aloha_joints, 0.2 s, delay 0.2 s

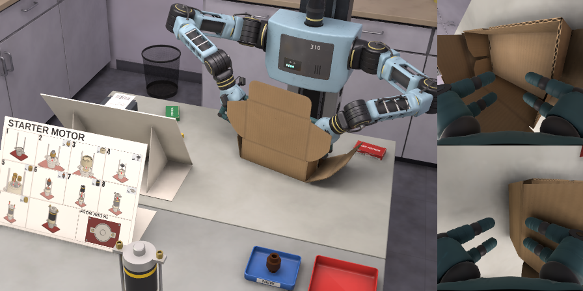R joints 116 52 -113 112 -58 60 147, 438 -98 85, -1 47 -88, 12 88 46, 41, tips 19 -29 113, 19 29 113, -19 28 113, -19 -29 113. L joints 86 57 -83 97 125 -71 -63, 475 125 87, -9 -68 -73, 10 72 -68, 40, tips 19 28 113, 19 -28 112, -19 -28 112, -19 29 113. Torso joints 600. Base. Camera 2009 495 1124, -76 -33 -56, -42 91 3
[1.496, 0.993, -1.447, 1.698, 2.190, -1.241, -1.098, 0.36, 0.019, 0.028, 0.113, 0.019, -0.028, 0.112, -0.019, -0.028, 0.112, -0.019, 0.029, 0.113, 2.024, 0.902, -1.967, 1.947, -1.013, 1.054, 2.566, 0.37, 0.019, -0.029, 0.113, 0.019, 0.029, 0.113, -0.019, 0.028, 0.113, -0.019, -0.029, 0.113, 0.600, 0.000, 0.000, 0.000]

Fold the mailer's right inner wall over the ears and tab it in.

[1.468, 0.997, -1.447, 1.691, 2.212, -1.223, -1.127, 0.38, 0.019, 0.033, 0.114, 0.019, -0.029, 0.113, -0.019, -0.029, 0.113, -0.019, 0.035, 0.114, 1.930, 0.724, -1.926, 1.846, -0.965, 0.983, 2.582, 0.36, 0.019, -0.029, 0.113, 0.019, 0.029, 0.112, -0.019, 0.029, 0.113, -0.019, -0.029, 0.113, 0.600, 0.000, 0.000, 0.000]
